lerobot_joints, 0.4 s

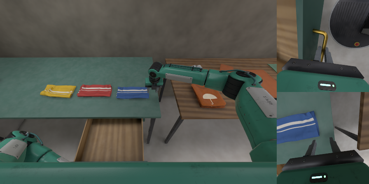R joints 76 25 -95 83 73 -76 61, 649 -102 894, 10 -1 -100, -1 -100 1, 47. L joints 37 40 -125 129 -7 -85 27, 175 164 724, 33 -2 -94, -94 -1 -33, 12. Torso joints 717. Base. Head 0 50. Camera 130 0 1504, 64 0 -77, 0 -100 0
{"right_j1.pos": 75.7, "right_j2.pos": 25.2, "right_j3.pos": -94.7, "right_j4.pos": 83.4, "right_j5.pos": 72.9, "right_j6.pos": -75.6, "right_j7.pos": 61.4, "right_grip.pos": 43, "left_j1.pos": 36.6, "left_j2.pos": 40.1, "left_j3.pos": -125.3, "left_j4.pos": 129.1, "left_j5.pos": -7.0, "left_j6.pos": -85.5, "left_j7.pos": 27.2, "left_grip.pos": 11, "t1.pos": 716.6, "forward.pos": 0.0, "left.pos": 0.0, "turn_left.pos": 0.0, "pan.pos": -0.1, "tilt.pos": 50.0}

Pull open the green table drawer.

{"right_j1.pos": 75.7, "right_j2.pos": 25.2, "right_j3.pos": -94.7, "right_j4.pos": 83.3, "right_j5.pos": 72.9, "right_j6.pos": -75.6, "right_j7.pos": 61.4, "right_grip.pos": 43, "left_j1.pos": 36.8, "left_j2.pos": 39.7, "left_j3.pos": -125.3, "left_j4.pos": 128.8, "left_j5.pos": -5.5, "left_j6.pos": -85.4, "left_j7.pos": 26.1, "left_grip.pos": 25, "t1.pos": 716.5, "forward.pos": 0.2, "left.pos": 0.1, "turn_left.pos": 0.0, "pan.pos": -0.1, "tilt.pos": 50.1}
